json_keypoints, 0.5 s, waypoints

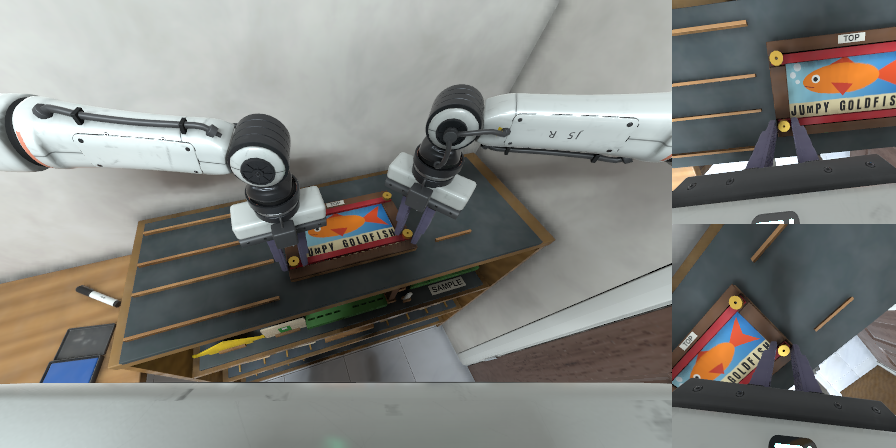R 436 -151 47, 0 -1 -100, -59 -81 0, 27. L 371 82 48, 0 0 -100, 31 -95 0, 28. Base. Head 0 54. Camera 143 0 485, 58 0 -81, 0 -100 0
{"right": {"points": [436.4, -150.5, 167.2, 450.1, -132.0, 47.1, 422.4, -170.3, 47.3]}, "left": {"points": [370.5, 82.2, 168.0, 378.1, 59.4, 48.0, 363.3, 104.8, 48.0]}, "base": [0.0, 0.0, 0.000], "head": [-0.001, 0.947]}

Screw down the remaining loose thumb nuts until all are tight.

{"right": {"points": [436.5, -150.5, 167.2, 431.0, -133.1, 47.2, 442.4, -168.6, 47.3]}, "left": {"points": [370.4, 82.5, 168.0, 388.7, 76.4, 48.0, 352.8, 88.1, 47.9]}, "base": [-0.1, 0.0, 0.000], "head": [-0.003, 0.946]}
